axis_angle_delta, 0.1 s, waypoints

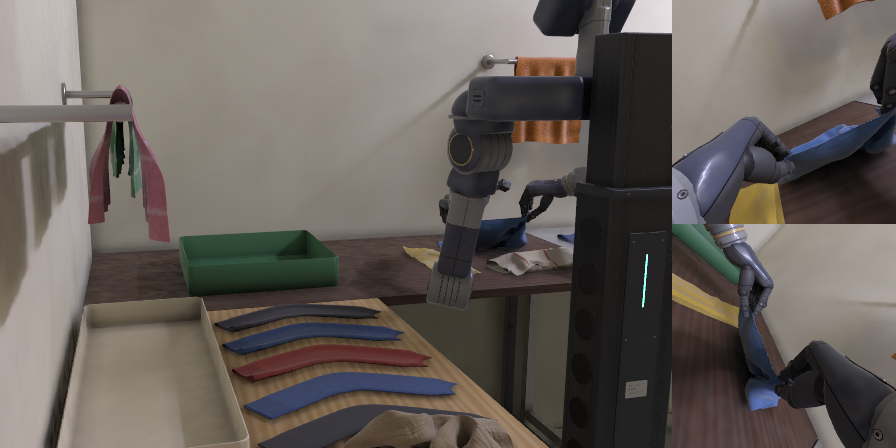R 529 -158 98, 43 21 -88, 52 74 44, 0, tips 14 41 124, 19 51 126, 4 44 124, -13 47 122, -27 49 109. L 530 29 89, 45 -31 -84, -88 0 -47, 0, tips 15 -38 126, 21 -52 126, 4 -50 126, -12 -47 122, -28 -49 110. Base. Camera -1286 880 468, 95 -26 -19, -26 -96 0

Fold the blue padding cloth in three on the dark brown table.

right position: 0.2 0.1 0.4; rotation: -0.63 -0.19 0.75 2.7; thumb: 0.3 1.8 -0.7; index: 0.0 -1.4 -0.5; middle: 0.0 -0.1 -0.1; ring: 0.0 0.0 0.0; little: 0.0 0.0 0.0
left position: 0.1 -0.1 0.2; rotation: 0.18 -0.98 0.06 0.8; thumb: 0.2 -2.2 -0.9; index: -0.2 1.4 -0.6; middle: 0.1 0.6 -0.3; ring: 0.0 -0.1 0.0; little: 0.0 -0.1 0.0
base: 0.0 0.0 0.0
